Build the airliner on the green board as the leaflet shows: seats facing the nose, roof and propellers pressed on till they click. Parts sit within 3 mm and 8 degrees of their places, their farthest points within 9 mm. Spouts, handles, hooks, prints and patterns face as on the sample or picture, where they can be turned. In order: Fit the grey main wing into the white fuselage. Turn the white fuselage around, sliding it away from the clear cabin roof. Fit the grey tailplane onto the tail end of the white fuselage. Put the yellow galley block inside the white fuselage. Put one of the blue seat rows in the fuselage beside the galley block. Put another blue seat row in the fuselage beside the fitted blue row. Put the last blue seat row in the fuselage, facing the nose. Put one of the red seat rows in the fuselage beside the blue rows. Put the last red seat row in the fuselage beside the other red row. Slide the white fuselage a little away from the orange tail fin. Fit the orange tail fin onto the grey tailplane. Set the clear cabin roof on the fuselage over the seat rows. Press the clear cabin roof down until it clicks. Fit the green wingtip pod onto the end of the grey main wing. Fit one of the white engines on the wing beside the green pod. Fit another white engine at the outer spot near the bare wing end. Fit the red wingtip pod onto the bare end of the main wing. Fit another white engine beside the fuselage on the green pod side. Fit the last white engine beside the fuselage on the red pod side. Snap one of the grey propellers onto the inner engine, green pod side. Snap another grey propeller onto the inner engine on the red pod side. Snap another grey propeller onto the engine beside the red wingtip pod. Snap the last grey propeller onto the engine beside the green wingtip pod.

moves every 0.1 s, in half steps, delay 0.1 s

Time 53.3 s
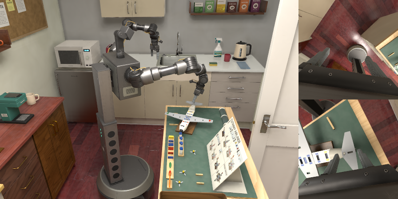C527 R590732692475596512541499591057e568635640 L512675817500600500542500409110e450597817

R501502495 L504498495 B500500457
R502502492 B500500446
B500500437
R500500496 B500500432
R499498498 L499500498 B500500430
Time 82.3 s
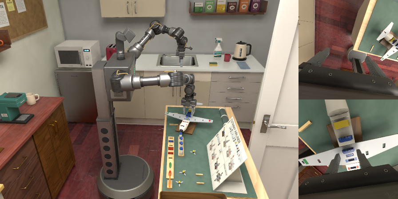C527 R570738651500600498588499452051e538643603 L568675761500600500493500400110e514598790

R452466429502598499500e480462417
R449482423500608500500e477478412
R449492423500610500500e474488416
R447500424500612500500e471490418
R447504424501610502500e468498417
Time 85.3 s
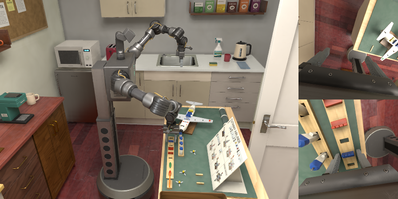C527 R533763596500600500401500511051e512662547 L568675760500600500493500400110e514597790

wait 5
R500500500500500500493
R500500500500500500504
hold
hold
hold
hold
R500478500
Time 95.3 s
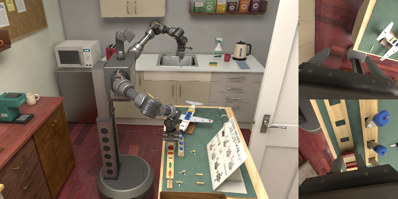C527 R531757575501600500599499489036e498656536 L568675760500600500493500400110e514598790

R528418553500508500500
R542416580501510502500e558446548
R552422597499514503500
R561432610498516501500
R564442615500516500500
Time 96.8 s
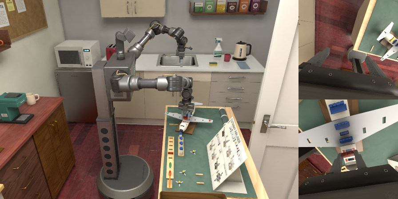C527 R564741634500600499592500461036e535646587 L568675760500600500493500400110e514598790

R499502498
hold
hold
R499508498
R501514497
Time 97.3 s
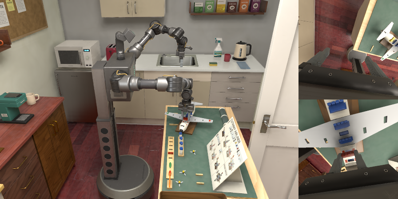C527 R564741634501600499592499461036e535647587 L568675760500600500493500400110e514598790

R499518498
R500516500
R500514500
R500514500
R497514499
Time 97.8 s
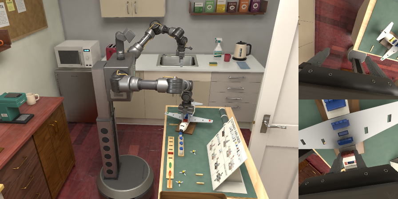C527 R564745634501600500592499461036e536649587 L568675760500600500493500400110e514598790

R497520499499500503500
hold
hold
hold
R499512498
R501506497500500500500
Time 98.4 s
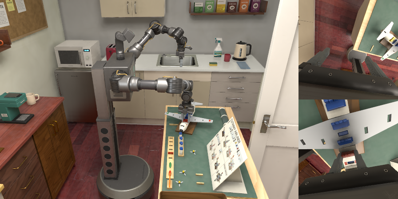C527 R564745634500600499592499461036e536649587 L568675760500600500493500400110e514598790

R502506499
R503506501
R502506503
R500506504
R498506504
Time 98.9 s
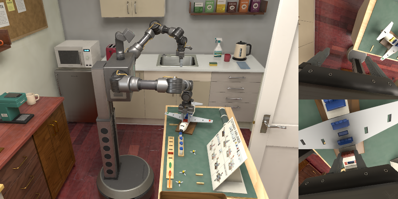C527 R564745634500600499592499461036e536649588 L568675760500600500493500400110e514598790

R495506503
R494506501
R495506499
R496506498
R497506495
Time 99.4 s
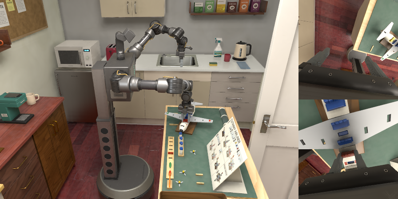C527 R564745634501600499592499460036e536649587 L568675760500600500493500400110e514598790

R498506497
R498506501
hold
hold
hold
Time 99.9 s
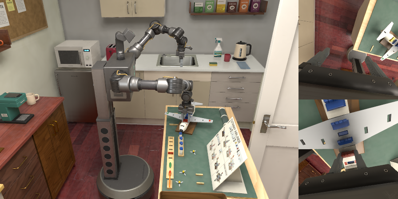C527 R564745634501600499592499460036e536649587 L568675760500600500493500400110e514598790

hold
R498500501
R497502499
R497504499
R497508499
R496510500
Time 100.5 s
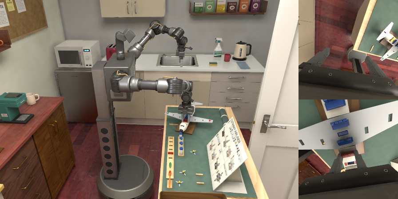C527 R564746634501600499592499460036e536650587 L568675760500600500493500400110e514598790

R496510500
R496512500499500503500
hold
hold
R497506499
R498500501501500502510
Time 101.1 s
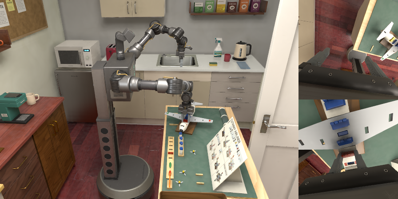C527 R564746634500600499592499460036e536650587 L568675760500600500493500400110e514598790

hold
hold
R500498500
R500494500
R500478500
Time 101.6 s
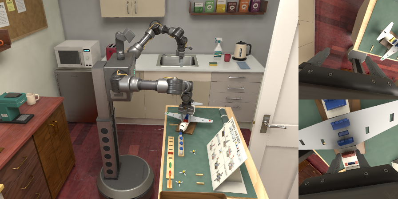C527 R564745634500600500592500460046e536650587 L568675760500600500493500400110e513598790

R500460496500504500505
R490444478500524500500e488458475
R477440456500550500500e479444459
R464450430499578498500e467454431
R457466414500598500500e459472417
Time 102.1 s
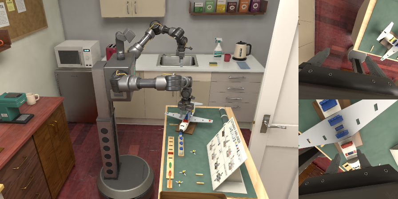C527 R560733626500600499576499434051e531640578 L568675761500600500493500400110e513598790

R454484404500608500500e452482410
R454492404500610500500e448490410
R452500405500612500500e443504410
R453504407501610502500e439508415
R453508407501610502500
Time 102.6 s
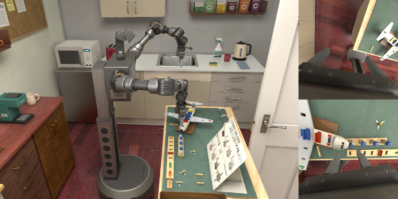C527 R549732603500600500492500400051e518639556 L568675760500600500493500400110e514598790

R452512405500610500500
R452518405498612501500
R455524406498610501500
R455530406500610500500
R453538407500608500500e423526443
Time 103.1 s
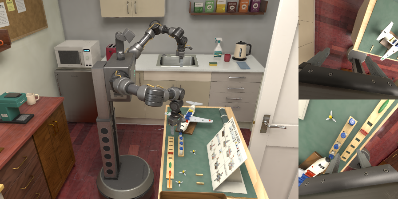C527 R537736579500600500414500449051e500645537 L568675760500600500493500400110e513598790

R456550412500602500500
R462560423500590500500
R474564451500558500500
R489554476500528500500
R499532494
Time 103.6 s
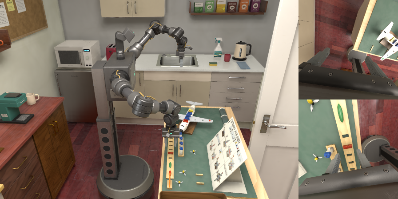C527 R529750563500600500400500510051e487653529 L568675760500600500493500400110e514597791

hold
hold
hold
hold
R501514502
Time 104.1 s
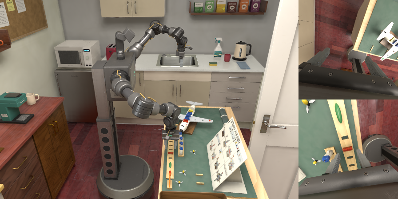C527 R529752563500600500401500510051e488654530 L568675760500600500493500400110e514597791

R504528502
R503542501
R503546501
R500540500
R500528500
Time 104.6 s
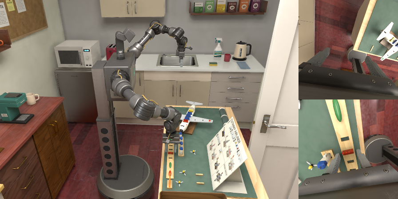C527 R530761564500600500401500510051e490659531 L568675760500600500493500400110e514597791

R500514500
R498506501
hold
R500500500500500500479
R500498500
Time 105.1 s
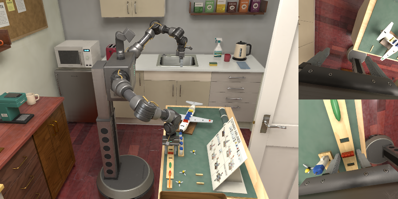C527 R530763564500600500401500510051e490660531 L568675760500600500493500400110e514597791

hold
hold
hold
R500500500
R500500500500500500493
R500500500500500500504
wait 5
R500480500
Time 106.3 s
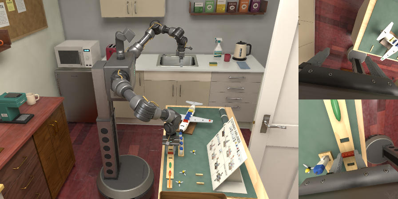C527 R530763564500600500400500510036e490660531 L568675760500600500493500400110e514597791

R503456505500494500500
R511426524500472500500
R521408544498444501500
R531404565498416501500
R537412576498400501500
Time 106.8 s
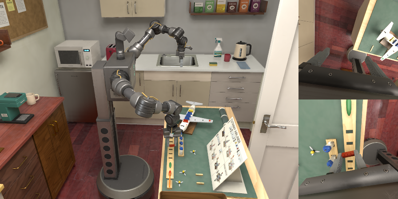C527 R533745571500600500403500476036e494651533 L568675760500600500493500400110e514597791

R540426581500392500500e562448547
R541436583501390502500e565432557
R540448581501392502500e565436564
R541456583500390500500e561446566
R541468583500390500500
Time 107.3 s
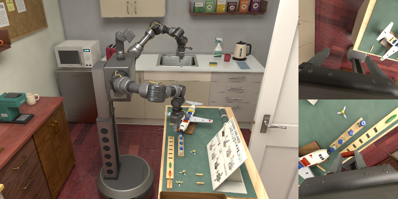C527 R544729594500600500472500404036e510637547 L568675760500600500493500400110e513598790

R542476584502390499500
R541486583502392499500
R541494583502390499500
R541506583500388500500e552488581
R540518581500392500500e550500582
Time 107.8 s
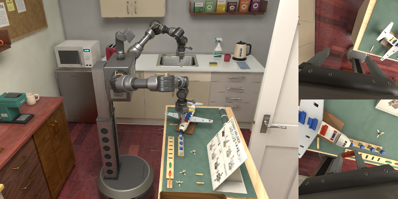C527 R555728614500600500561500421036e523633566 L568675760500600500493500400110e514598790

R536538574502402499500e545522573
R531556565502414499500
R520564539502444499500
R509554516
R500532500
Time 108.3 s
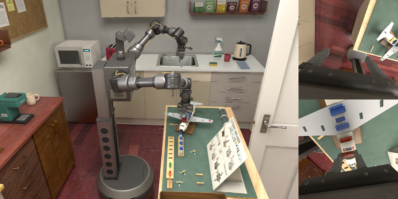C527 R560739625499600500592501461036e532640580 L568675761500600500493500400110e513598790

R499512498499500498500
hold
hold
hold
R500508500
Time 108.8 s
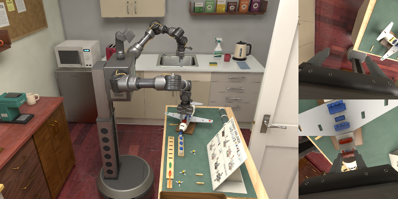C527 R560741625500600500592500461036e532641580 L568675761500600500493500400110e514598790

R499514498
R499518498
R500514500
R500514500
R498514501
